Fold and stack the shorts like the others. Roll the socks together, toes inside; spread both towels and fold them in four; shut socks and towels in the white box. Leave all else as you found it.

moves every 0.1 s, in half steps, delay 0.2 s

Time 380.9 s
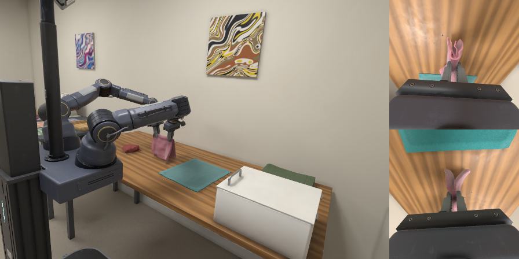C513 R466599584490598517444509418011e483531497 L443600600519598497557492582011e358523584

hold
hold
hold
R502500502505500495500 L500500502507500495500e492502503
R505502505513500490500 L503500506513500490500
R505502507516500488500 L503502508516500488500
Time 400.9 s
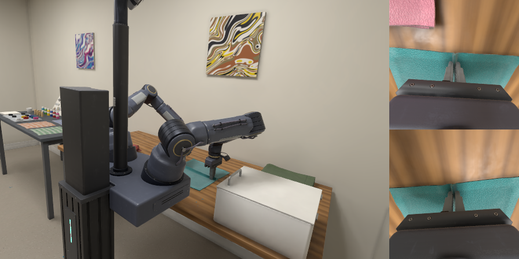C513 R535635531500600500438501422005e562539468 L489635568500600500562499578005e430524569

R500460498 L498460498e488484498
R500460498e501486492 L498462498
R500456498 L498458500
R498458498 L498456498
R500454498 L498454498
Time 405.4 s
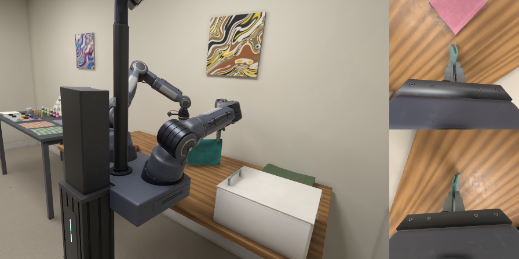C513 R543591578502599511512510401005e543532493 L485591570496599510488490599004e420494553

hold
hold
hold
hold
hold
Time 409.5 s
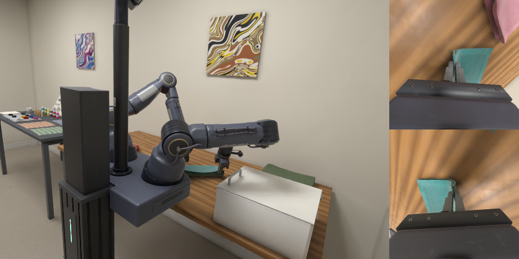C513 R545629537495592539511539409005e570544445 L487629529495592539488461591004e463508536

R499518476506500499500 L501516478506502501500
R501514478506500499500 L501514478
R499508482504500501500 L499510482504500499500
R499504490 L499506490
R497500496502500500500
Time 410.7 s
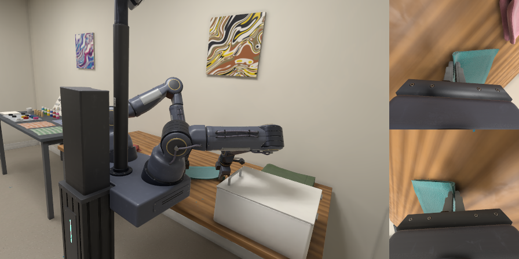C513 R546633530495590544511544411005e571546438 L488634523495590544489456589004e471512530

R499492494 L499492494
R497492494500500500521 L497492494500500500528
R497492496 L497494494
R497494496 L497496496
hold
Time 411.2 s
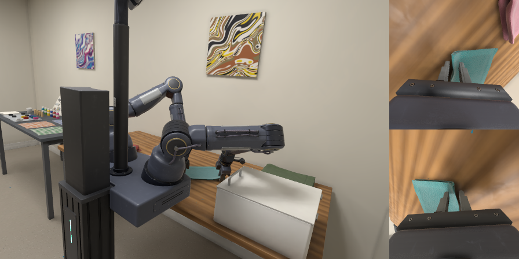C513 R546632529494590544511544411033e571545437 L488632522494590544489456589033e471511529

R500492498 L497492496
R499484494498500498500 L499484494498500498500
R499476492496500499504e498484500 L499476492496500499504
R497470492494500499500e498482498 L499472492494500499500
R499470492494500499505 L499472492494500499505
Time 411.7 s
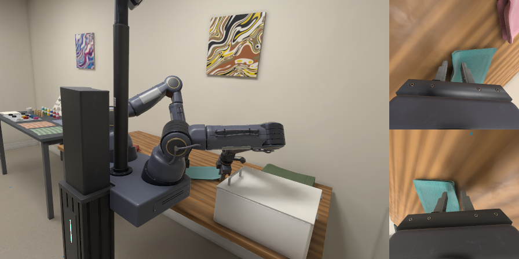C513 R547630528495590543511543410033e571542436 L488630521495590543489457590032e469509529

R497472492494500499500 L499472492494500499500
R497474494494500499500 L499474494494500499507
R497478496494500499500 L498478498494500499500
R498482500492502499503 L497482505494502499500
R498482502492504499500 L497484510494504499500
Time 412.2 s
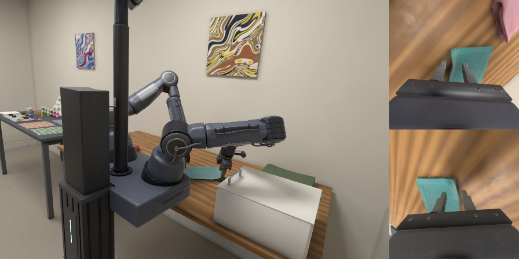C513 R546623526495592538511538408038e570536436 L488623519496593537489462592039e463504532

R494484503492506501500 L498486516492508499503
R492484501492510501500 L499486522492510497500
R492484503492512501504 L498484531492514497500
R490484503492514501500 L499484536494516497500
R489486506492518501500 L500486540494518497503
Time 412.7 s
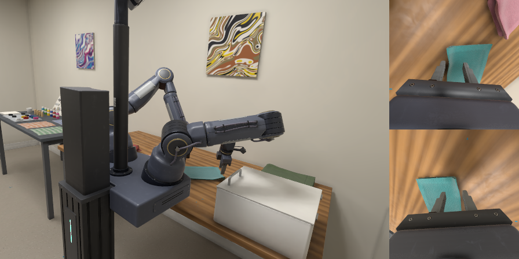C513 R546619527497595531506531405045e569532440 L488619523499595531494469595042e455500538

R487488506492520503500 L502488542492520497500
R486488504492522503503e497498521 L503488548492524497500
R486490502490522503500e497498521 L505490548492524497500
R482490502493524505500 L507490548492526497503
R480492503493524505500 L506494546492526497500
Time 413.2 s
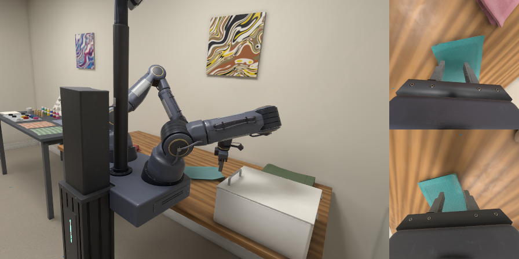C513 R543616528499597525488525404048e567530446 L489616534506597524511476596045e442498547

R482494501493526505503 L508494543492528497500
R482496499495524505500 L509496537492526499500
R481498497495524505500 L511498535494526499504
R479498495495526505500 L512498531494526499500
R479498495495526505503 L514500528494528499500
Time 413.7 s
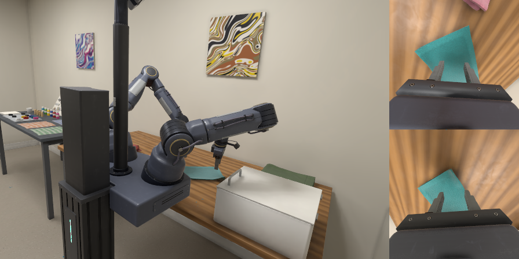C513 R539615529499598519467518407051e566527450 L492615546512598514533483593052e433501555

R479498495497526506500e497502510 L516500526492528499500
R477500497497526506500e499504510 L515500524492528501503
R477500497497528506500e498502512 L517498524494530501500
R475500497497528505503e496496513 L519500522494530501500
R475500497497530505500e494498515 L519500522494530501500
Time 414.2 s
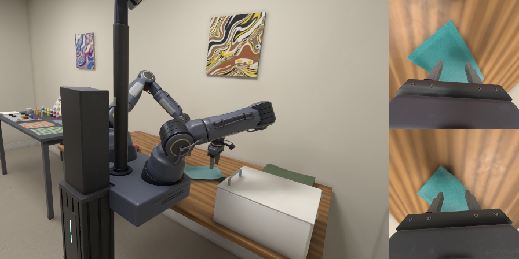C513 R534615528498599515445512418054e565527454 L496615553514599504555489583055e428508562

R474500500497530506500e494500517 L519500520494530501503
R476500499499530506500e496500513 L518500516496530501500
R474500500499530506503e496502515 L520500513496532501500
R474500500499530504500 L520502511494532501500
R474500504501530504500 L520502511494530501503
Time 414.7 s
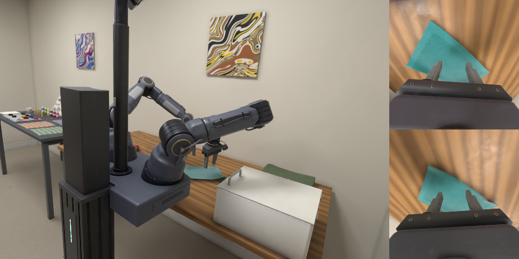C513 R528615528497599514424507435060e564526457 L502615558513599495576493565058e427517566

R476502503501530504500 L519502507496530501500
R478502505501530506504 L519502503498530502500
R478502505501528506500 L518502501498528502500
R478502505501526504500 L518502501496526503503
R480502505500524502500 L516502500496526501500e517530504
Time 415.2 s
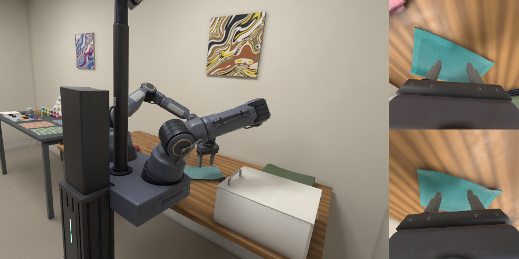C513 R522616529497599515409503458064e562525461 L507616560509599488591497542061e432525568

R482502504502524502503 L514502498498524500500e516526502
R482502504503524504500 L512502496498524500500e518522499
R484502504503522504500 L511502494498522502504e520518497
R489502506500520502500 L512502496498520502500
R490502503500514500500 L508502497498514500500
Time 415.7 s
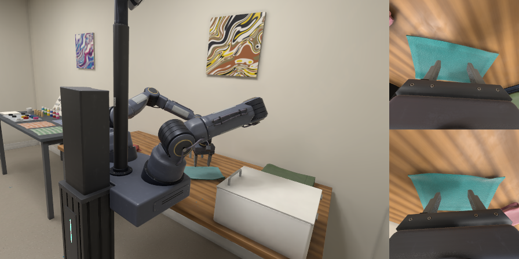C513 R518617531497599516402501480067e560525464 L511617560504599483598499521068e436530568

hold
L498498498500502500500
hold
R500498500
R500504500 L498504498
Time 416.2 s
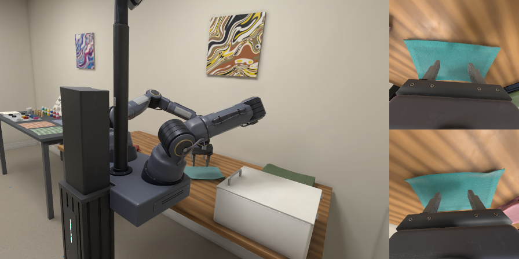C513 R516617532498599517401500487067e559524466 L513617560502598482599500512068e438532568

R498514498e506518501 L498514498
R498524498 L500524498
R500530498 L499530496
R500534500 L499534496
R500536498 L499536496502498500500
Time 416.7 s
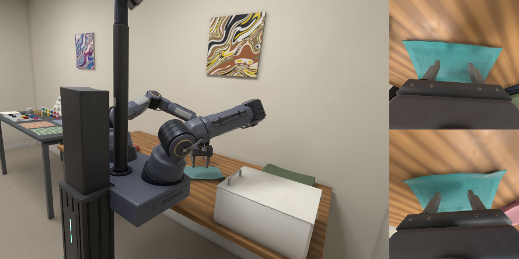C513 R516621532498599517401500487067e560528467 L513621560502598482599500512068e439534568

R498538498 L499538496
R500536498 L499536494
R498534498 L499534494
R500526498 L499528496
R500520498 L500520498
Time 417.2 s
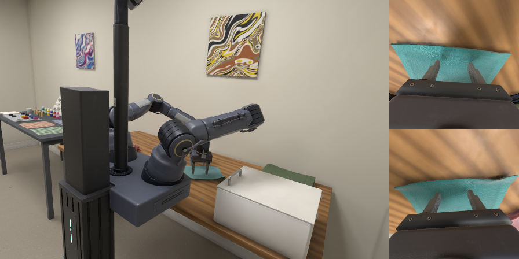C513 R516631532498599517401500487067e560534470 L513631559502598483599500513068e441539568

R500514500 L498512498
R498510498e504514499 L498508500
R498508498 L498508500
R498508498 L498508500
hold
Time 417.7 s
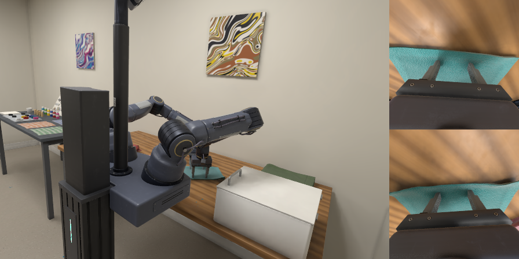C513 R517635532498599517401500487067e561537471 L513635559502598483599500513068e442542568

hold
R500504498500500502495 L498506498500500500495
hold
hold
L498504498500500500496
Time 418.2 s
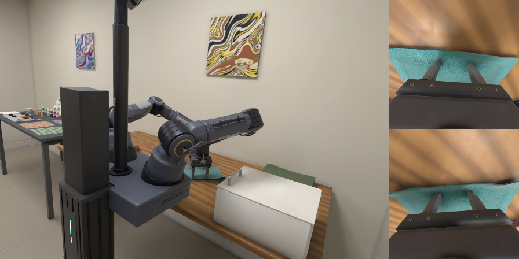C513 R517635532498598517401500487067e561537470 L513635559502599483599500513068e442542568

hold
hold
R498504498500500500495 L498506498500500500495
hold
R498504498500500500496 L498504498500500500497
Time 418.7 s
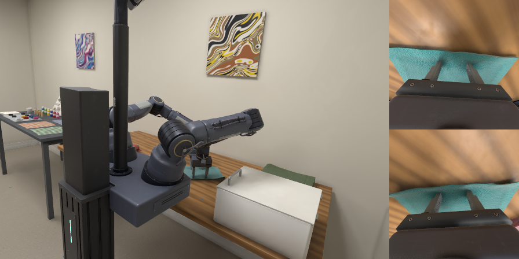C513 R517635532498598517401500487058e561537470 L513635559502599483599500513057e442542568

hold
R500504498500500500495 L498504498500500500495
hold
R500504498500500500497 L498506498500500500497
hold
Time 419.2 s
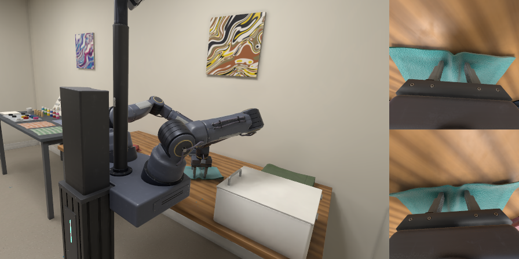C513 R517635532498598517401500487050e561537470 L513635559503599483599500513050e442542568

R500504498500500500495 L498504498500500500495
hold
R500504498500500500497 L498504498498500500497
hold
L498506498500500500500
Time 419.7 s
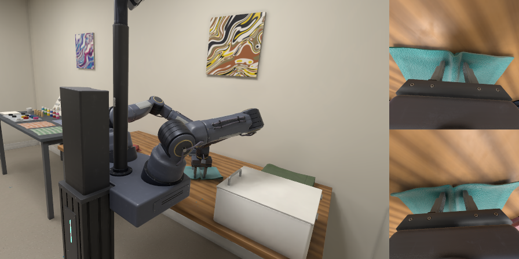C513 R517635532498598518401500487041e561537470 L513635559503599483599500513041e442542568

hold
R500504498498500500495 L498504498500500500495
hold
R497504496500500500497 L496506499500500500497
hold
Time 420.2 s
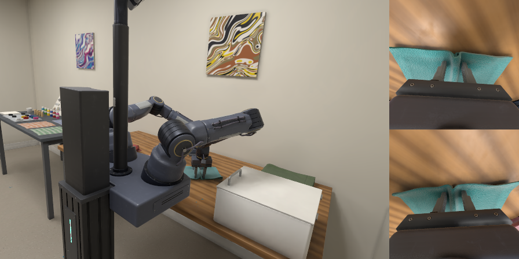C513 R517635532498599517401500487037e561537471 L513635559503598483599500513037e442542568

hold
hold
R500504498500500500495 L498504498500500500495
hold
R500504498498500500497 L498506498500500500496
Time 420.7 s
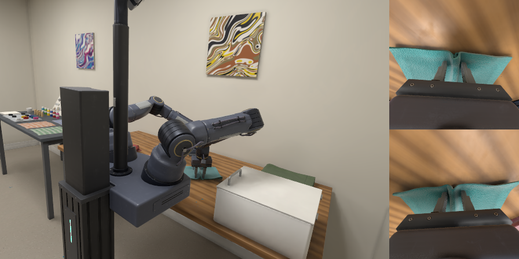C513 R516635532498598518401500487030e561537470 L513635559503598483599499513030e442542568

hold
hold
hold
R499504496500500500495 L496506499500500502495
hold
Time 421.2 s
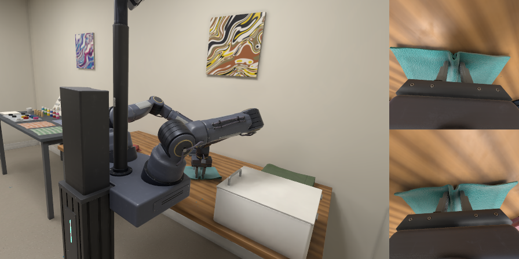C513 R517635532498599517401500487027e561537471 L513635559503598483599499513027e442542568

R500506498500500500497 L498506498500500500496
hold
hold
hold
R499504496500500500495 L496506499498500502495
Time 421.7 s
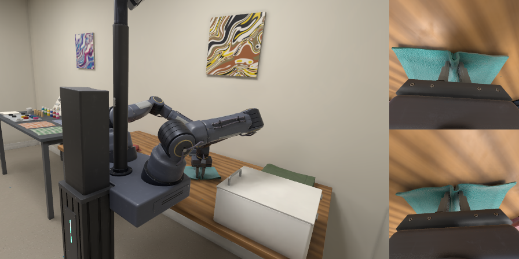C513 R517635532498598517401500487021e561537471 L513635559503599483599499513021e442542568

hold
R500506498500500500495 L496506499500500500495
hold
R497504496
hold
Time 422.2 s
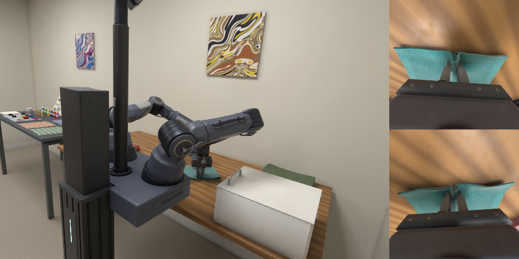C513 R517635532498598518401500487015e561537470 L513635559503598483599499513015e442542568

R497506496498500500495 L496506499500500502495
hold
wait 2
R499506496500500500497 L496506499500500500495
R499504496500500500505
hold
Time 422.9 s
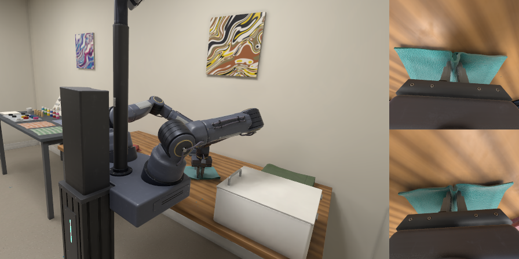C513 R517635532498598517401500487012e561537471 L513635559503598483599500514013e442541568

R497506496498500500505
hold
hold
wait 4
R499494496 L496496499
R499482496 L496484499e496500503
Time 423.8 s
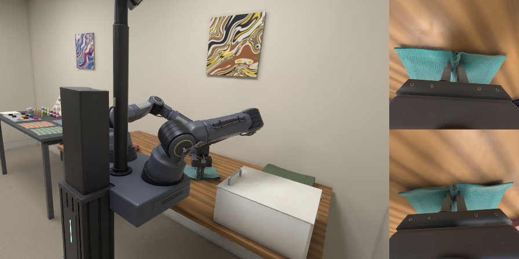C513 R517635532498598517401500486011e561537471 L513635559503598483599499514013e442541568

R499474496500500500505 L498472498500500502505
R497468496 L498466500500500500505
R498464498e501480490 L498462500
R498462498e501482490 L498462500
R499460496e500480488 L498460500
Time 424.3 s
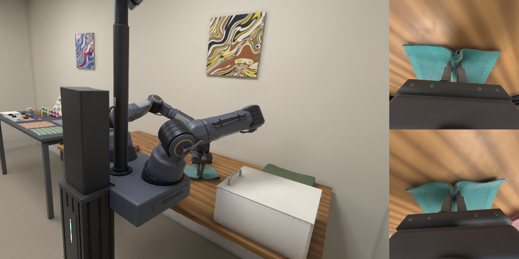C513 R516629532498598517401500486011e560532469 L513629559503598483599500513012e440538568

R499460496e500480488 L498460500500500502505
R500458498 L498456500
R499456496 L498456500500500500500
R500452498 L498452502
R500450500 L498450502500498500500
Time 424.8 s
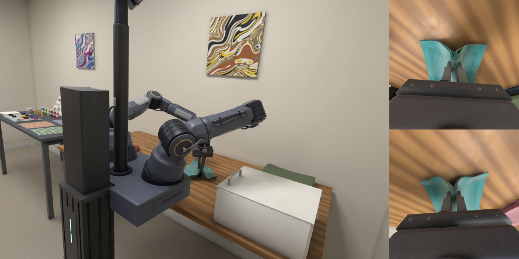C513 R517618532498598517401500487011e560526465 L513618559502598482599500513011e438532568

R502448502500496500500 L499446504500496500500
R505448503500494500500 L499446506502494500500
R506454503500492500500e500488486 L499452506502492500500
R509460505498492498500e501494492 L499460506500492500500
R511472507498490498500 L501470508500490500500
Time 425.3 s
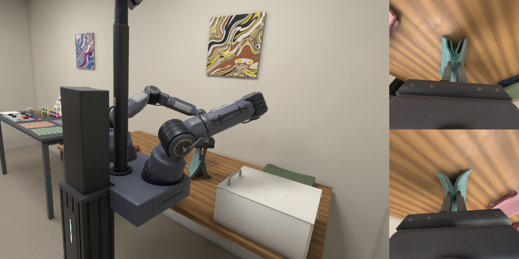C513 R518606533497598518401500483011e559519461 L513606560503598483599500517011e436525567

R511482509500490498500 L501480510502488500500
R516488510502488498500 L501486510502486498500
R520488511501484496500 L503488510501484496500
R526490515501480494500 L506490513501480494500
R527492516501480494500 L506490513503480494500
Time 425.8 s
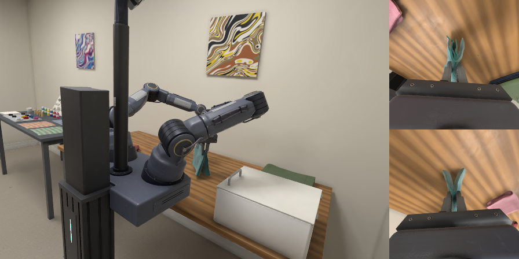C513 R522600535497598517404502473011e559518460 L514601562507598483596498527011e435522566

R529492520503478492500 L508490515505478493500e490496501
R531492522505476491500 L510492515505476491500
R531494522505478491500 L510494515505476491505
R533494522505478489500 L510494515505476491500
R531496522505478489500 L510494513505478491500
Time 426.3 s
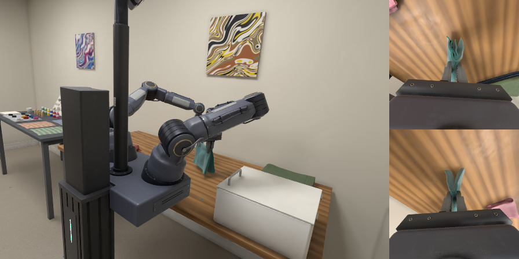C513 R529599541500598520411509455011e560520460 L517599565516598488589491545011e432520566

R529498522507478489500e505516503 L510496513507480491500
R527498522507480491500 L508498513507480491500
R525498521507482491500 L510498511507482491500
R523500519507484491500 L508498511507482491500
R523502519507484491500 L508500511507484493500
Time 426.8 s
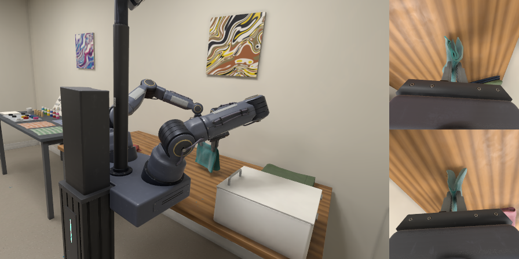C513 R536598547503597525422518440011e561522461 L520598568525597497578482559011e431517565

R523502519507486491500 L510502511507486493500
R521502517507486491500 L510502511507486493500
R519502518507488491500 L507502509507486493500
R519504518507488493500 L505502509507488493500
R519504518507488493500 L507502509509488493500
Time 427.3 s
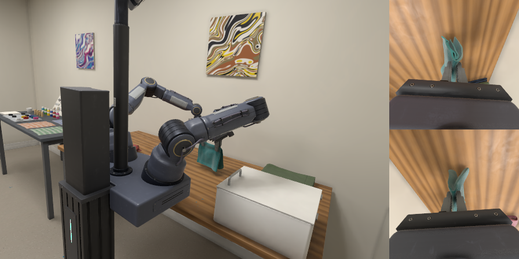C513 R542599552507595531431527432011e561524461 L523599571531595506569474568011e431514564

R518504516509488493500e508520499 L507504509509488493500
R516504514509490493500 L507504507507490493500
R514506514507490493500 L505504509507490493500
R514504514507492493500 L505504507507490495500
R512504512507492493500 L505504507507492495500
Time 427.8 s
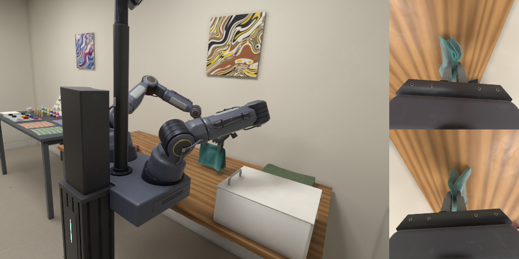C513 R546600556508592538440535428011e563527461 L525600574536592515560465572011e433512562

R512504511505492493500 L505504505507494495500
R509504509505494495500 L503504506506494497500
hold
R502500500 L498500500502498500500
hold
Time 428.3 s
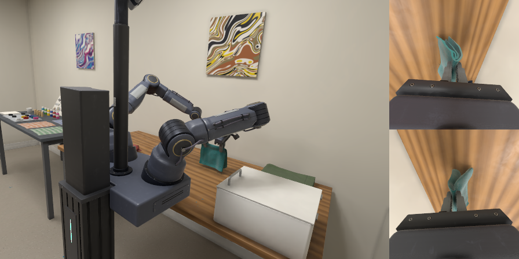C513 R549602559509590542445540427011e563529461 L527601575538590521555460573011e436511560

hold
hold
hold
hold
hold
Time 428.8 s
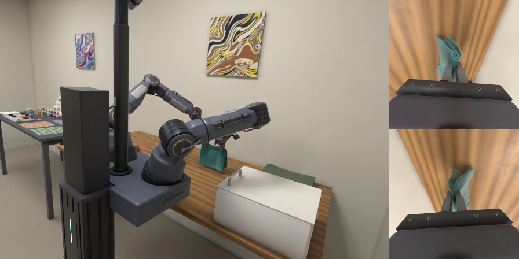C513 R549602559509590542445540427011e563529461 L527601575538590522555459573011e436511560

hold
hold
hold
hold
hold
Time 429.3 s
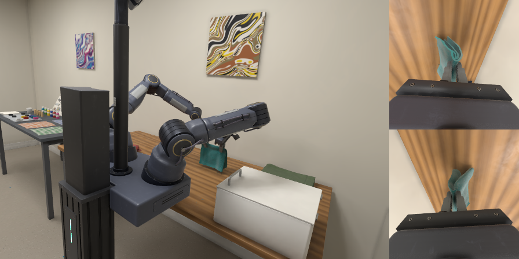C513 R549602559509590542445540427011e563529461 L527601575538590522555459573011e436511560

hold
R499502496503500495500 L496502499504498497500
R497506494507500493500 L493506495507498495500
R497508490511500490500 L491510491511500492500
R494510489513500490505 L490510489513500492500
